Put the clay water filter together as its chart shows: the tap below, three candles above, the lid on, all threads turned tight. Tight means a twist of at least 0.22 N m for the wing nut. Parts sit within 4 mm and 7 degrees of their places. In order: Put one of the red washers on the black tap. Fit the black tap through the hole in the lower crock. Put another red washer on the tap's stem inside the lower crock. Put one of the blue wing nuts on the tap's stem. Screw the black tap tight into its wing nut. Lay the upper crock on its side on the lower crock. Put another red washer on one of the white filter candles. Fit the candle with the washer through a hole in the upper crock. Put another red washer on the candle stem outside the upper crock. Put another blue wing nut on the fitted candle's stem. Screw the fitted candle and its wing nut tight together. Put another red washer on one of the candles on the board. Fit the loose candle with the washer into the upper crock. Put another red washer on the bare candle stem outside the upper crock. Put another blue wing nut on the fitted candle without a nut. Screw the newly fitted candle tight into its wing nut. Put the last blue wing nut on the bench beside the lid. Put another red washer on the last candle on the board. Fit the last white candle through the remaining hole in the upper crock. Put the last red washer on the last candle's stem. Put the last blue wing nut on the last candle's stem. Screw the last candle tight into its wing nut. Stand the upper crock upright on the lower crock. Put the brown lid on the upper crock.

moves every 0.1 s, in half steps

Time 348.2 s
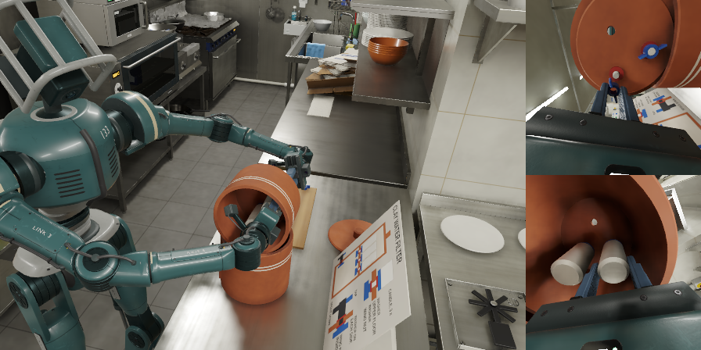C531 R511662482529511595544410497048e421653413 L522663510471490405525595482020e467653585

L473506491
L478504490
L488504493
hold
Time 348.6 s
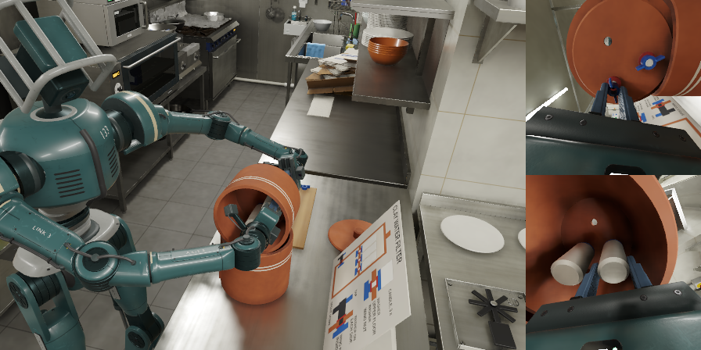C531 R511662482529511595544410497048e421653413 L518664508471490405525595482020e465652588

hold
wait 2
L498498499
L498498496
L497498494
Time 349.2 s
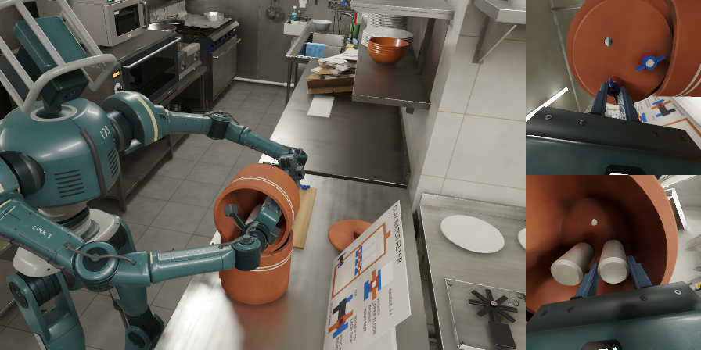C531 R511662482529511595544410497048e421653413 L518664508471490405525595482020e465652588

L498500492
L497500489
L497498489
L499498490
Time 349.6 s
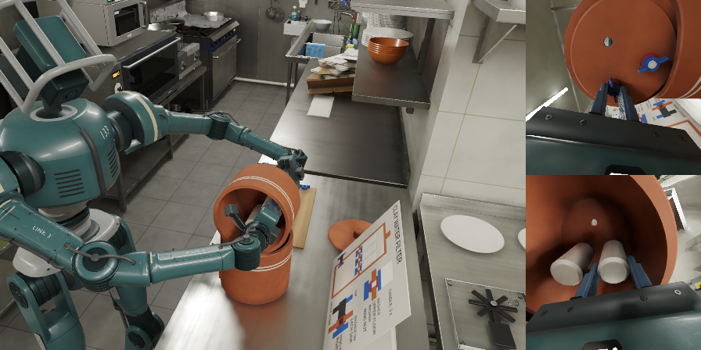C531 R511662481529511595544410497048e421653413 L517664506472490405525595482020e465652588

L496498491
L495498488
R499500502 L499500502
hold
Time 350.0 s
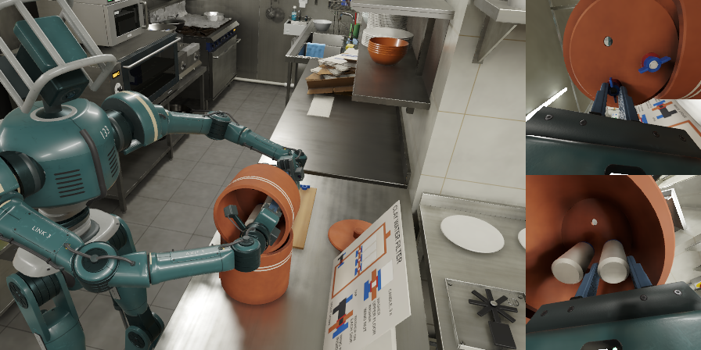C531 R510662481529511595544410497048e421653413 L517663505472490405525595482019e465652588

R501500503 L501500503
hold
hold
hold
R500498500 L499500497
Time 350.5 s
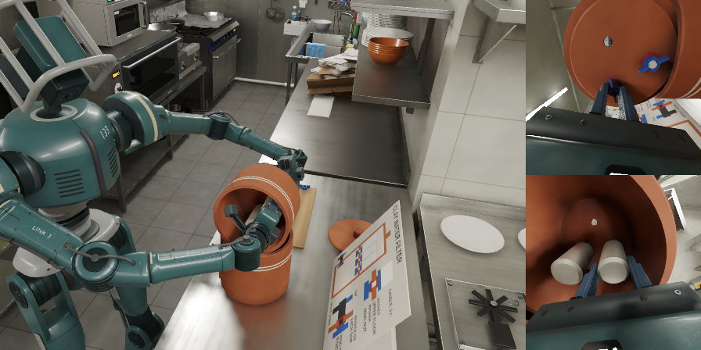C531 R511662481529511595544410497048e421653413 L517664506472490405525595482019e465652588

L499500495
hold
R499500502503500506500 L498500496498500496500
R501500503513504545500 L498500496492498474500
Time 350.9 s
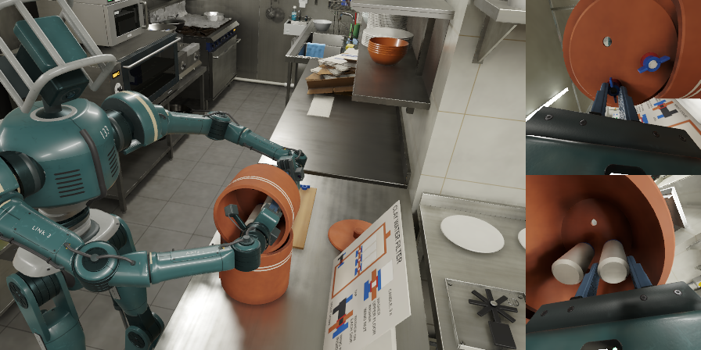C531 R511662481529511595546411497048e421653413 L517664505472489405526595482019e465653587

R501498503527510585500 L498498496485494447500
R501498503533512605500 L498498496480494435500
R501500503533512610500 L498500496478494434500
R502498504534512612500 L497500498479494432500
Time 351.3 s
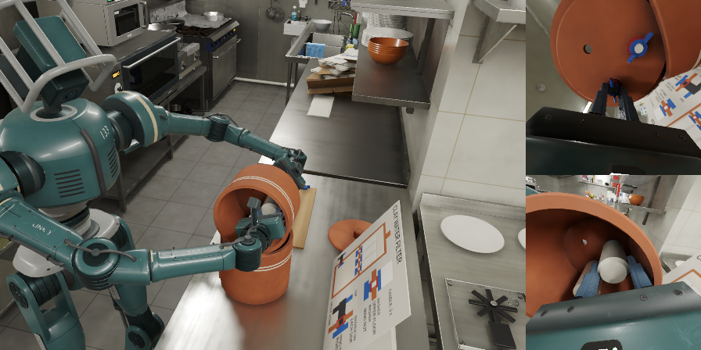C531 R510662481528512595594474476048e422650412 L517663505472489405568569473019e464654587

R502498504535512611500 L497502498479494432500
R502498504533514610500 L498500496479494432500
R503498502532514611500e502480497 L498502496479494432500
R503498502533514610500 L498502496481494433500
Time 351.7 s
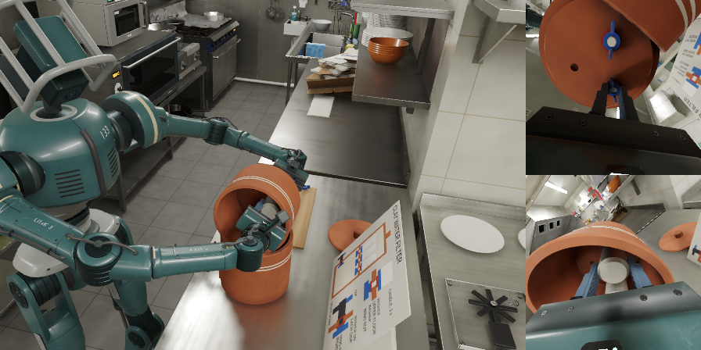C531 R510662481526512596579554472048e423647412 L517663505472489405592524470019e464657587

R503498502533516610500 L497502498481494433500
R503500502532516611500 L497502498479492432500
R504500500532514611500 L498502496479492432500
R504500500532516611500 L498500496479494432500
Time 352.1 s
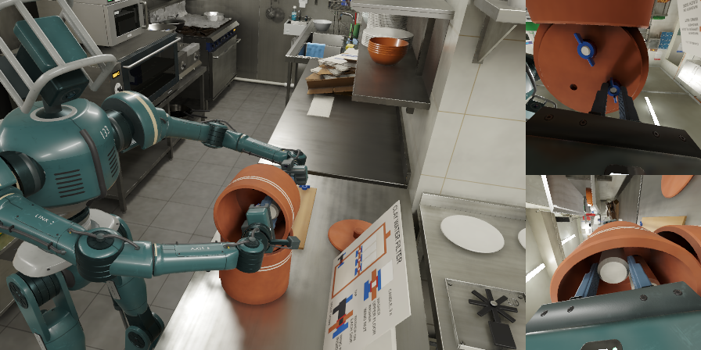C531 R510661481525510596511599487048e424644413 L517663505472489405593473475019e463660586

R503500502532516611500 L497500498481494433500
R504502500530514610500 L497502498481492433500
R504502500530514610500e503480499 L497500498479492432500
R503502502529514612500 L497502498479494432500
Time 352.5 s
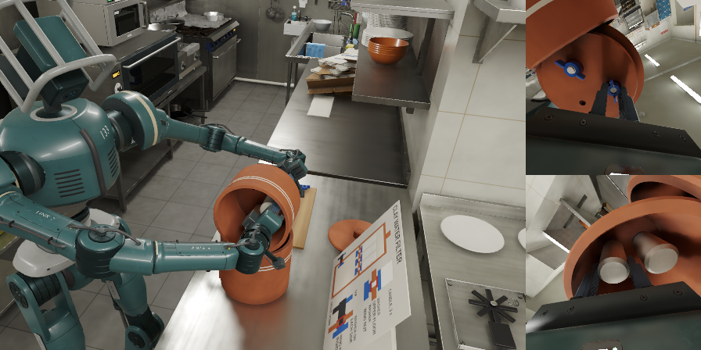C531 R510661481526509596436576511048e424642412 L517663505472489405570430487019e462663585

R504502500529514612500 L498500496479494432500
R503502502529514612500 L498500496480494431500
R503504502529514612500 L497500498482494432500
R502504501529512612500 L497502498481494433500e496524486
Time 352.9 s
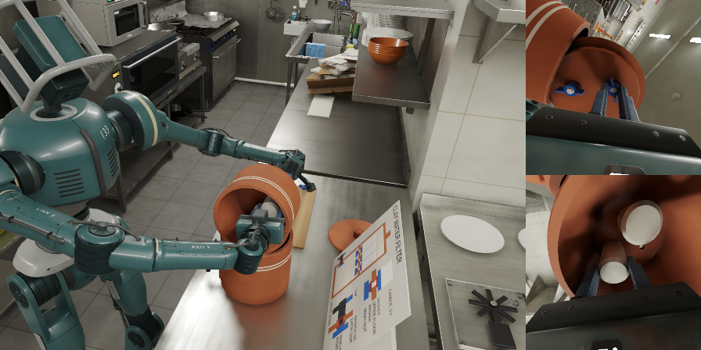C531 R510661481528508596404502528048e424639412 L517663505473490404529404502019e461667583

R502504501529512612500 L498502496481496433500
R502502501529512612500 L498500499479496432500
R502502501529512612500e505476503 L499500502479494432500
R502502501529510612500 L500500504479494432500
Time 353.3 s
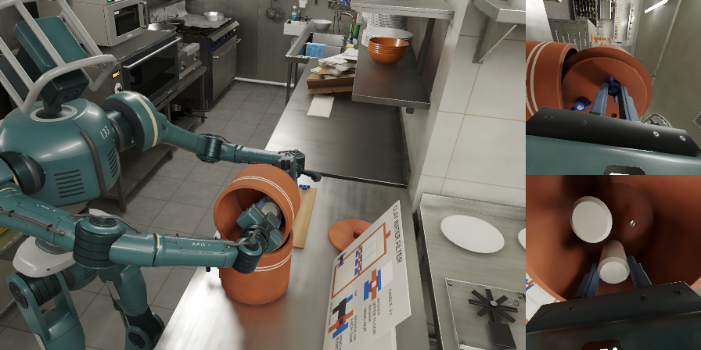C531 R510661481529509595430433527048e425636412 L517664506472490405485402515019e460671580

R502502501530512610500 L501500505478494434500
R501502498531512609500 L501500503478494434500
R500502496528510602500 L500500500481494438500
R502500497518506564500 L501498503487496462500
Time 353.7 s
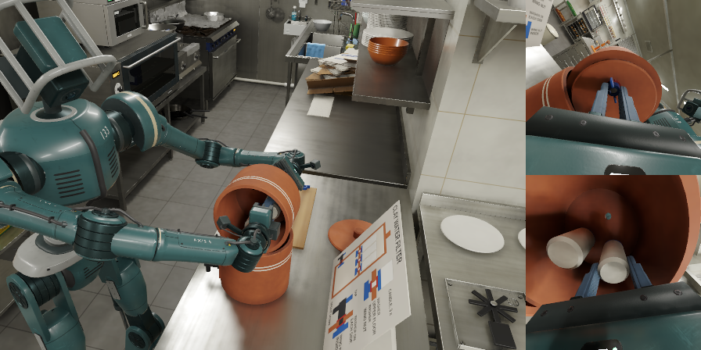C531 R510661482529510595501400510048e425633413 L517664506472490404441423525019e459675577

R501500498506502525500 L501500503494500487500
hold
hold
L501498503
L501500505
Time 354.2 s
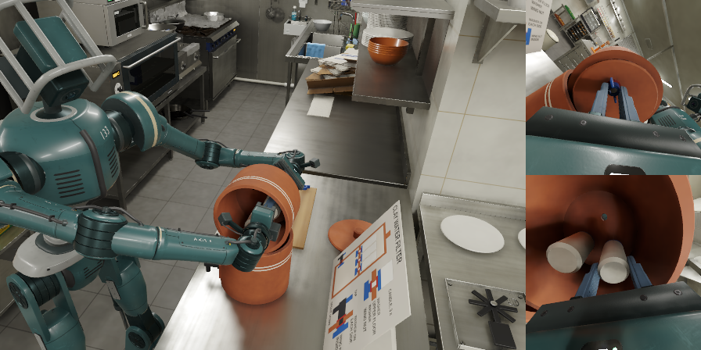C531 R511661482529510595513401507048e425632413 L517664506472490404436428526019e459675576

hold
hold
hold
R500500500500500500500
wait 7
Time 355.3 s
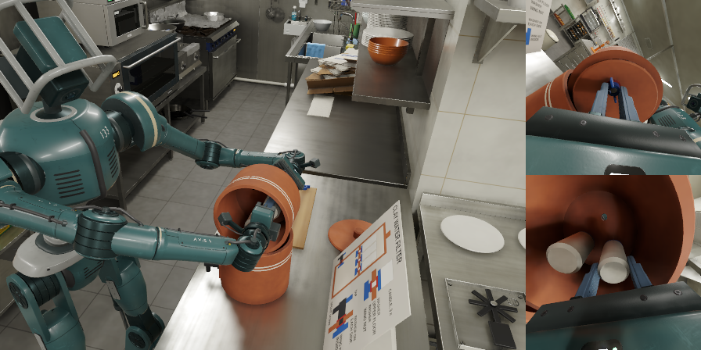C531 R511661482529510595513401507048e425632413 L517664506472490405436428527019e459675576

R500500500500500500511
hold
hold
hold
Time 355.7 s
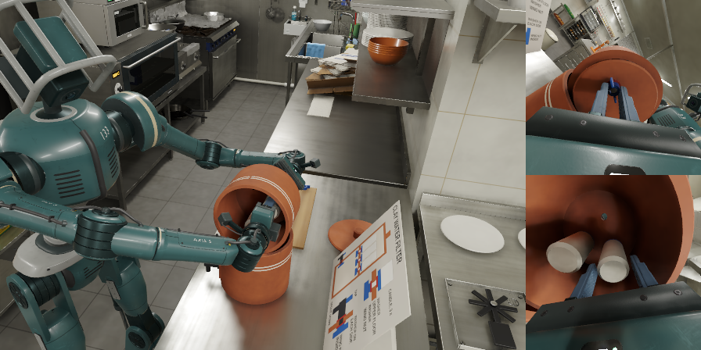C531 R511661481529510595513401507059e425632413 L517664506471490405436428527019e460675576

R501500503497498489500
R500500500484494449500
R498502499471490407500
R499502497468488389500
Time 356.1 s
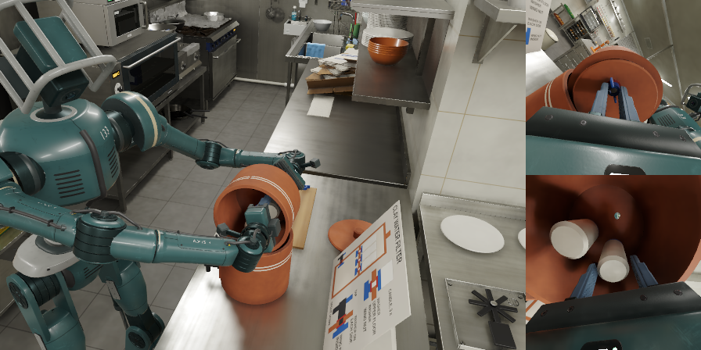C531 R510662481529510595467408520059e425634412 L517664506471490405436428527019e460675576

R500502500467488386500
R502500501465488385500
R499500502466488388500
R500500500467488386500
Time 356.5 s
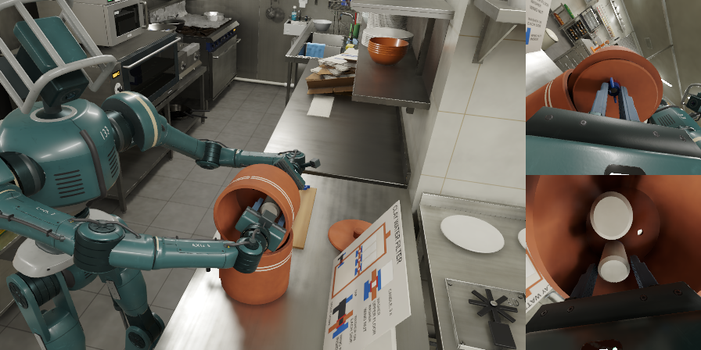C531 R511662481528510595413460530059e424638411 L517664506471490405436428527019e460675576

R500500500467488386500e497510501
R502498501465488385500
R501498503465488385500
R501500503465488385500
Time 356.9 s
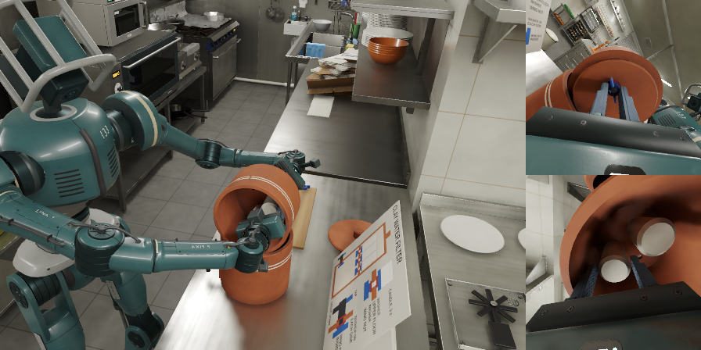C531 R511662481527510596418555518059e424641412 L517664506471490405436428527019e459675576

R500500500467488386500
R500500500467488386500
R500500500466488388500
R502500501465488385500
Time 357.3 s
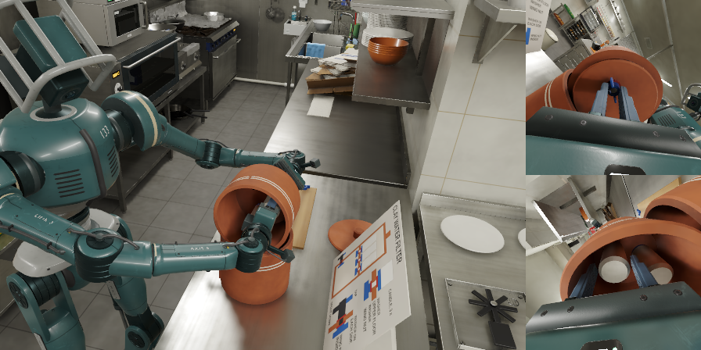C531 R511662481527511596487599493059e423644412 L517664506471490405436428527019e459675576

R501500503467488386500
R499500502467488386500e498510496
R499498502465488385500
R500498500467488386500
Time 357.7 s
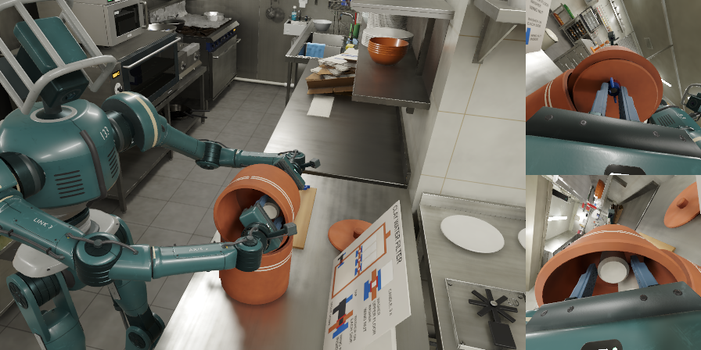C531 R511662481528511595566570473059e423647412 L517664506471490405436428527019e459676576

R499498502467488386500
R499500502466488388500
R500500500465488385500
R502500501467488386500
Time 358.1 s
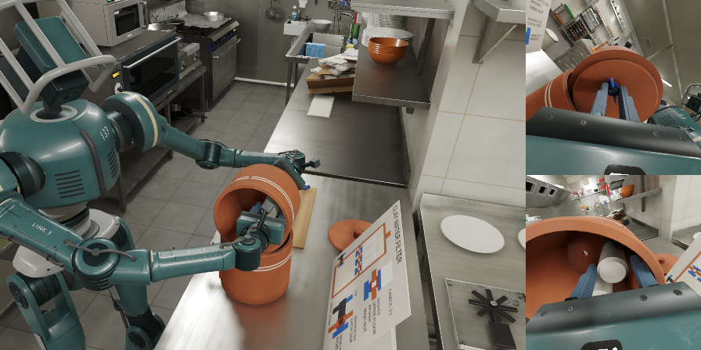C531 R511662481528511595596490473059e422650412 L517664506471490405436428527019e460675576

R501500503467488386500
R499500502466488388500e499508502
R499500502466488388500
R500500500467488386500
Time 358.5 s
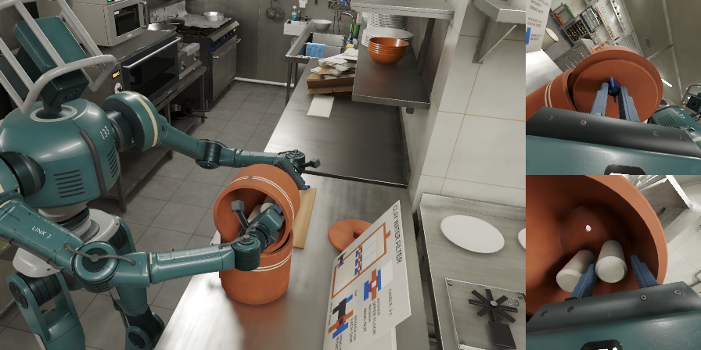C531 R511662481529511595556417492059e421653413 L517664506471490405436428527019e460675576

R499500502470488397500
R499500502481494438500
R499500502493498477460
R500500500498500496460
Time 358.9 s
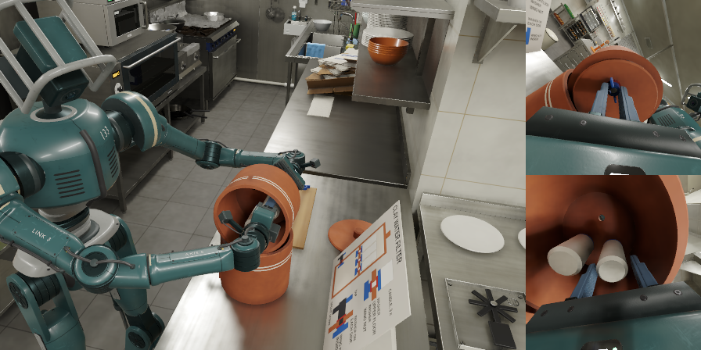C531 R510662481529510595520402505054e421655414 L517664506471490405436428527019e459675576

R502500501500500500460
R502498501502500501460
R501498503502500501490
R501498503500500500490
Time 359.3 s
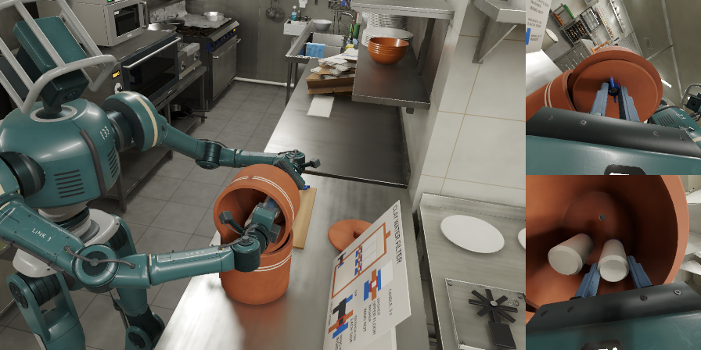C531 R510662481529511595520402505049e421655414 L517664506472490405436428527019e459675576

R501498503503502511490
R501498503516506551500
R501498503527510592500
R501498503535512611500
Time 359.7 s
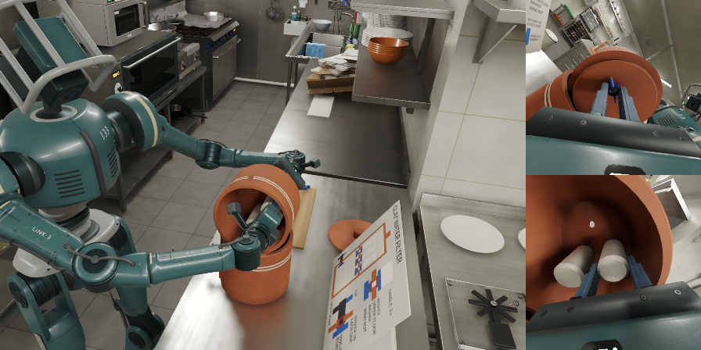C531 R510662481528512595562422491048e421653413 L517664506472489405436428527019e460675576

R501498503536514613500
R502498501535514615500
R502498501536514613500e506482494
R502498501536514613500 L500500504
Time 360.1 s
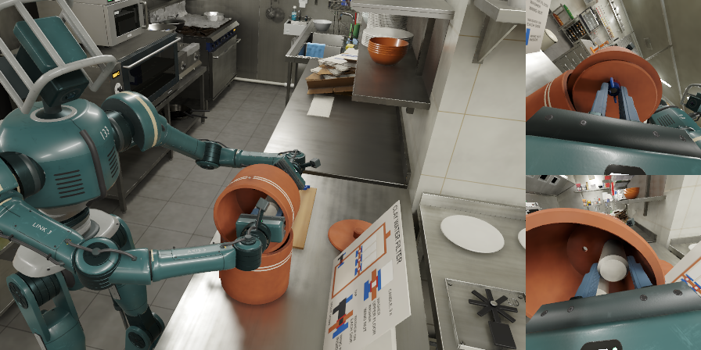C531 R510662481527512596596498473048e422650412 L517664506471489405436428527019e460675576

R503498502536514613500
R504500500533514614500
R504500500533516614500
R504500500533516614500
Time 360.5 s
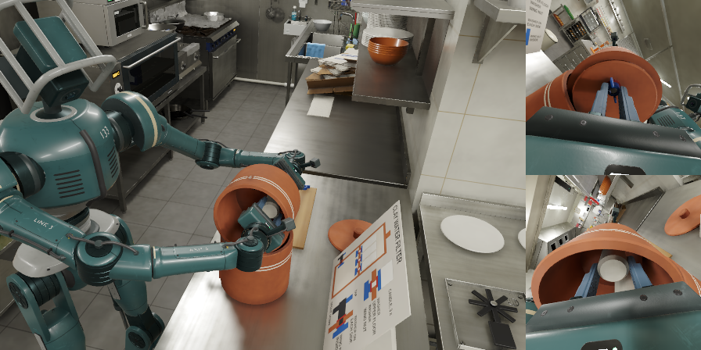C531 R510661481526511596561575475048e423647413 L517664506472489405436428527019e459675576

R504502500533516614500 L501502503
R504502500532516616500
R504502500532516616500
R504502500532514616500e502478497
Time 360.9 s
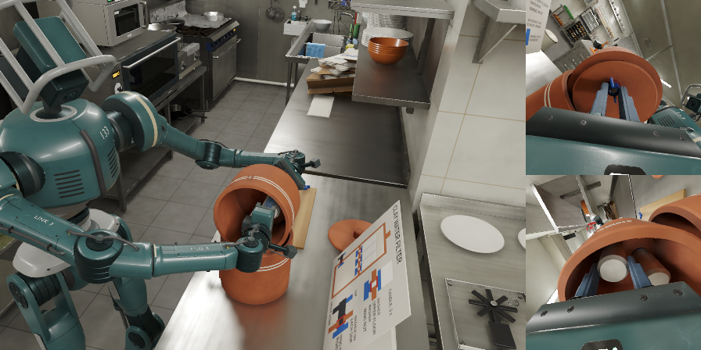C531 R510661481526510596480598496048e423645412 L517664506472489405436428527019e459675576

R504502500533514614500
R502502501531514613500
R502504501532514616500
R502504501532514616500
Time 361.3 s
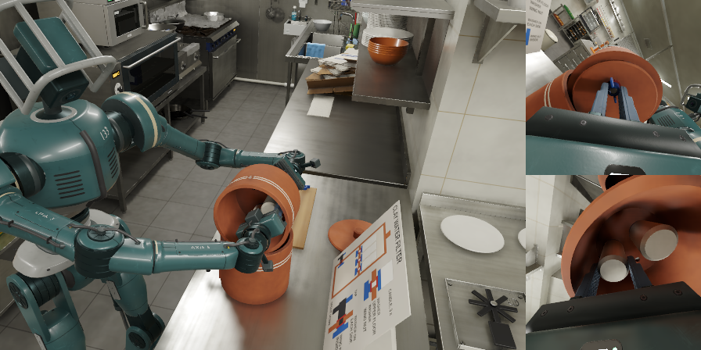C531 R510661481527509596415549519048e424641412 L517664506472489405436428527019e460676576

R502504501532514616500 L499500502
R502504501532514616500
R502502501533514614500
R502502501533514614500
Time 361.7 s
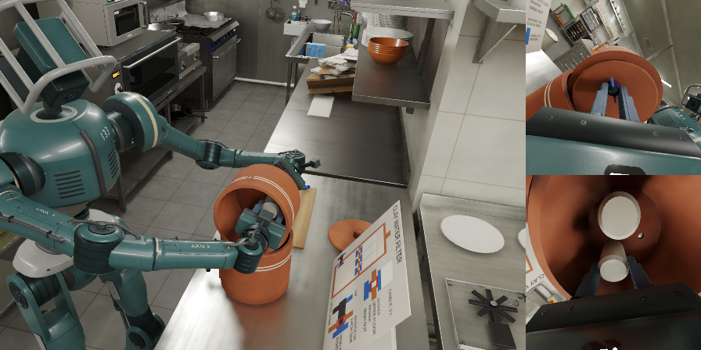C531 R510661481528509596412463529048e424638411 L517664506472490405436428527019e460676576

R502502501531512613500
R502502501532512616500e503476506
R502502501532514616500
R502502501531514613500
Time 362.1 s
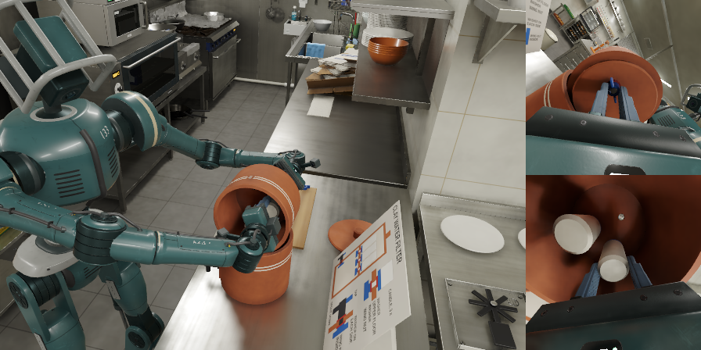C531 R510661481528509595463409520048e425634412 L517664506472490405436428527019e459675576

R502502501529512605500
R502500501517508563500
hold
R502502501500502504500
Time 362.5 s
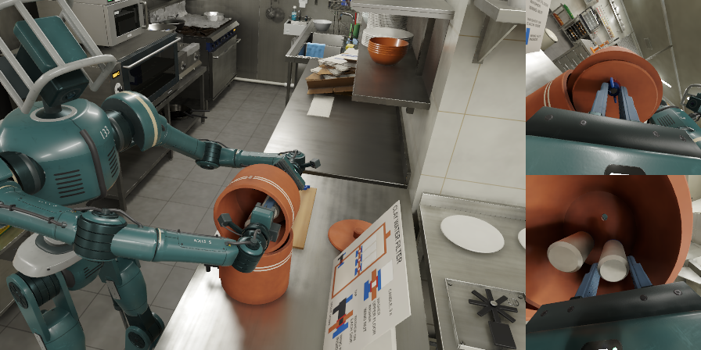C531 R510661481528510595512401507048e425633413 L517664506472489405436428527019e459675576

hold
hold
R502502501498502499510
hold
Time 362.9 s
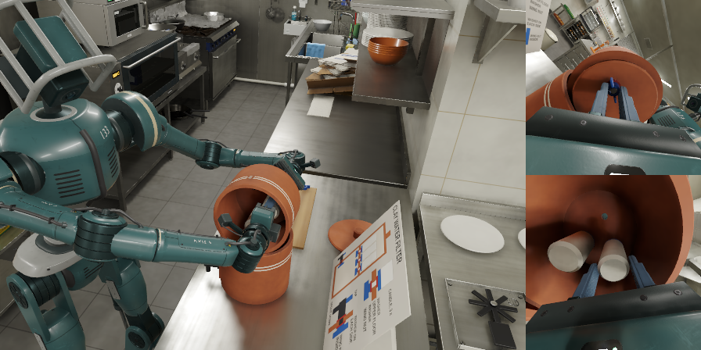C531 R511662481529510595512401507058e425633413 L517664506472490405436428527019e459675576

hold
hold
R500498500496498491500
R499498502484494449500
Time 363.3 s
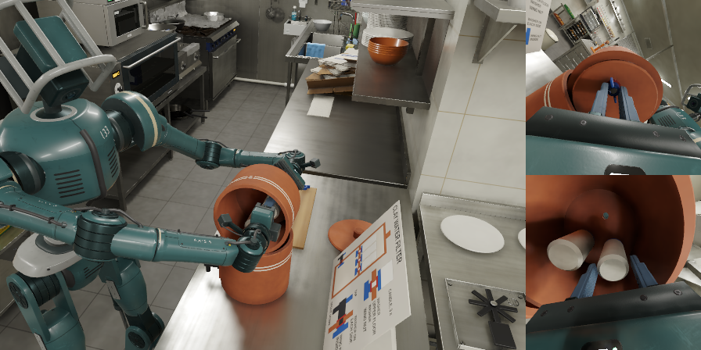C531 R511661481529510595505401509058e425633413 L517664506472490405436428527019e459675576

R499500502473490408500
R500502500468488389500
R500500500467488386500e497510498
R499500502467488386500
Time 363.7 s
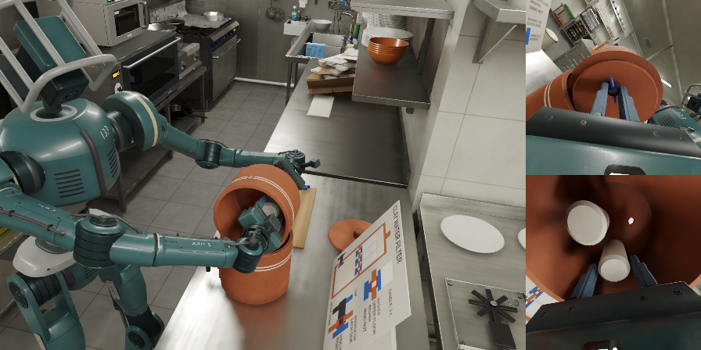C531 R511662481529509595431433527058e425636412 L517664506472490405436428527019e459675576

R499500502465488385500
R500500500464488387500
R500500500466488388500
R500500500467488386500
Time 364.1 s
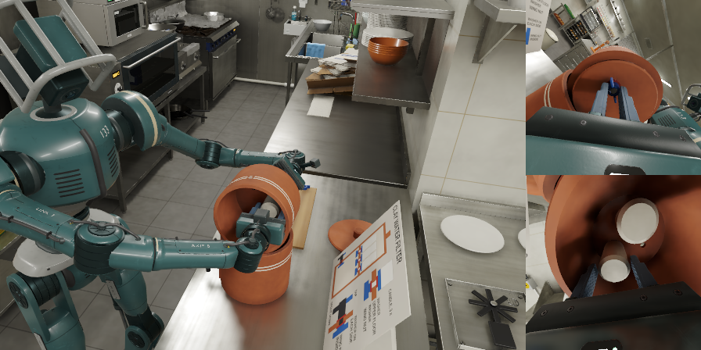C531 R511662481528510596404503528058e424639411 L517664506472490405436428527019e459675576

R500500500467488386500
R502498501467488386500
R502500501465488385500
R502500501465488385500
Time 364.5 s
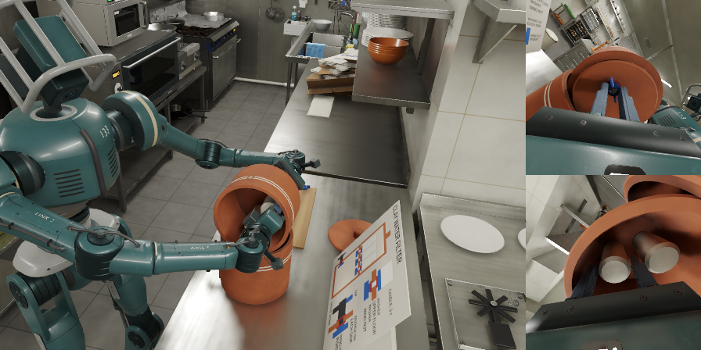C531 R511662481527510596448585506058e424643412 L517664506472490405436428527019e459675576

R500500500467488386500
R499498502466488388500e499508497
R499498502466488388500
R500498500467488386500
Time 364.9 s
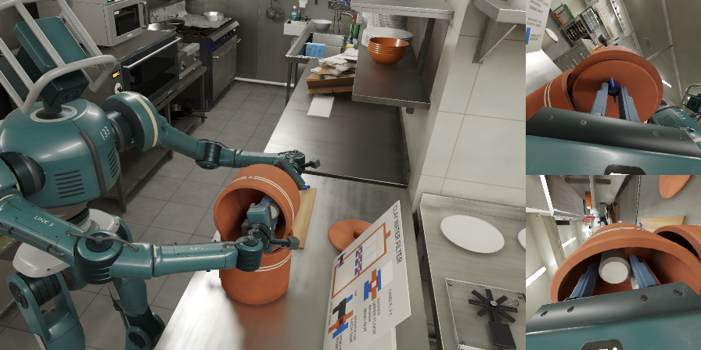C531 R511661481527511596529594481058e423645412 L517664506472490405436428527019e459675576

R500500500467488386500
R500500500467488386500
R499500502465488385500
R499500502465488385500e498508499
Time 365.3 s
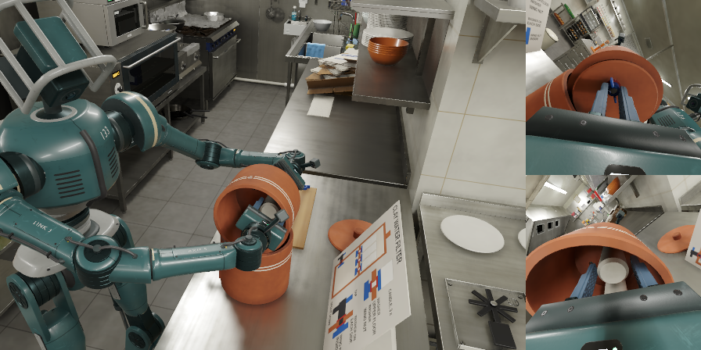C531 R511661481528511595589534470058e422649412 L517664506471490405436428527019e459675576

R500500500467488386500
R500500500467488386500
R499500502465488385500
R499498502465488385500
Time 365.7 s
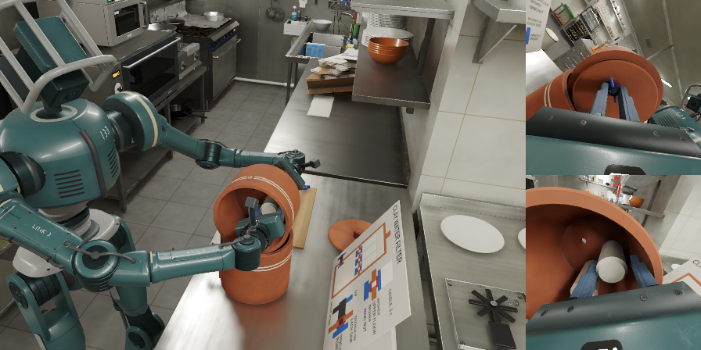C531 R511662481529511595583448481058e422652412 L517664506471490405436428527019e459675576

R500500500466488388500
R499500502466488388500
R499500502468488396500
R499500502482492436500
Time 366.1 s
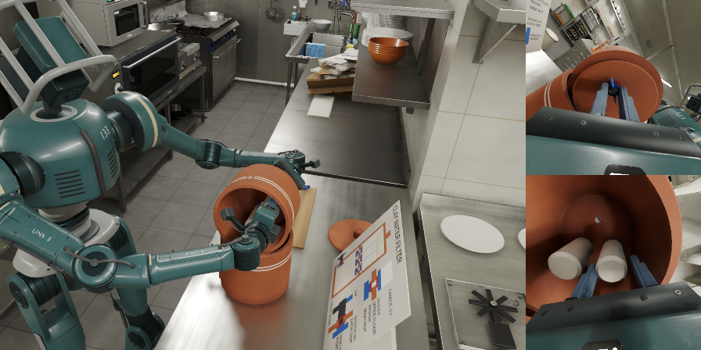C531 R511661481529511595524403504058e421655414 L517664506472490405436428527019e459675576

R500500500494498478460
R500500500499500497460
R500500500500500500460
R502498501500500500490
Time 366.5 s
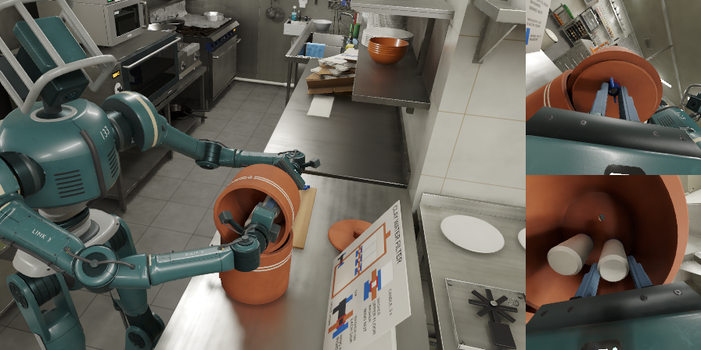C531 R510662481529510595520402505049e421656414 L517664506472489405436428527019e459675576

R502498501503500511490
R500498500515506553490
R499500502527510592500e502484489
R500500500533512610500
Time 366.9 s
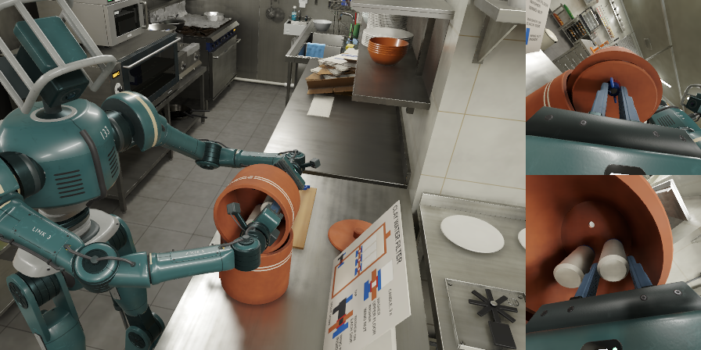C531 R510662481529511595553416494049e421654413 L517664506472489405436428527019e459675576

R502498501534512612500
R502498501535514615500
R502498501535514615500
R502498501536514613500
